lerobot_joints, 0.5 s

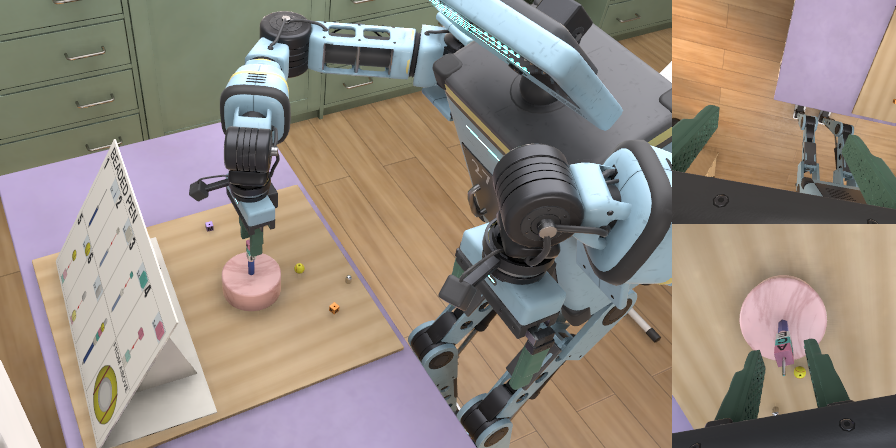R joints 115 34 -91 96 -89 89 -118, 522 -158 140, 0 1 -100, -1 -100 -1, 36. L joints 5 139 39 86 135 -101 25, 441 351 457, 0 0 -100, 0 -100 0, 110. Torso joints 431. Base. Camera 839 694 1109, -35 -61 -71, -90 44 6
{"right_j1.pos": 115.2, "right_j2.pos": 34.4, "right_j3.pos": -91.0, "right_j4.pos": 95.7, "right_j5.pos": -88.9, "right_j6.pos": 89.1, "right_j7.pos": -118.3, "right_grip.pos": 33, "left_j1.pos": 5.2, "left_j2.pos": 138.5, "left_j3.pos": 38.7, "left_j4.pos": 85.6, "left_j5.pos": 135.3, "left_j6.pos": -101.2, "left_j7.pos": 25.2, "left_grip.pos": 100, "t1.pos": 431.4, "forward.pos": 0.0, "left.pos": 0.0, "turn_left.pos": 0.0}

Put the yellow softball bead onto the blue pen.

{"right_j1.pos": 119.4, "right_j2.pos": 36.4, "right_j3.pos": -89.6, "right_j4.pos": 100.7, "right_j5.pos": -85.0, "right_j6.pos": 92.2, "right_j7.pos": -116.2, "right_grip.pos": 33, "left_j1.pos": 5.1, "left_j2.pos": 138.6, "left_j3.pos": 38.7, "left_j4.pos": 85.7, "left_j5.pos": 135.3, "left_j6.pos": -101.2, "left_j7.pos": 25.2, "left_grip.pos": 100, "t1.pos": 431.7, "forward.pos": -0.1, "left.pos": -0.1, "turn_left.pos": 0.0}
